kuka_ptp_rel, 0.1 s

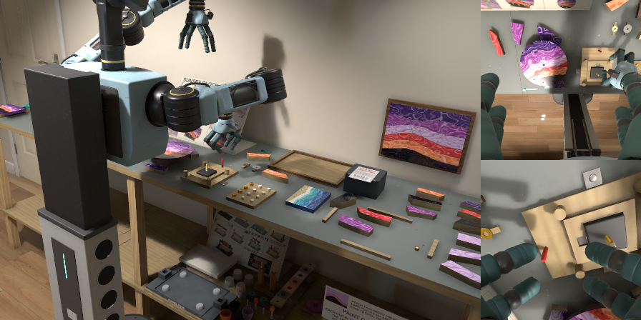R joints 100 24 -111 94 -83 70 84, 478 -57 99, 3 4 -100, -96 29 -2, 38, tips 19 -27 111, 19 27 112, -19 28 113, -19 -27 112. L joints 127 1 -113 24 -55 115 -67, 555 134 452, 0 0 -100, 0 -100 0, 112, tips 19 66 131, 19 -66 131, -19 -66 131, -19 66 131. Torso joints 724. Base. Camera -676 -919 649, 77 52 -38, 57 -82 4

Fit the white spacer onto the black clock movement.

R: PTP_REL {A1 -0.63, A2 -0.07, A3 -0.03, A4 -2.07, A5 0.10, A6 -0.35, A7 1.06}
R: GRIP(36.9)
R: SET_middle({middle_x 0.0, middle_y -1.1, middle_z 0.6})
L: PTP_REL {A1 0.03, A2 0.05, A3 0.01, A4 0.11, A5 0.01, A6 -0.02, A7 0.04}
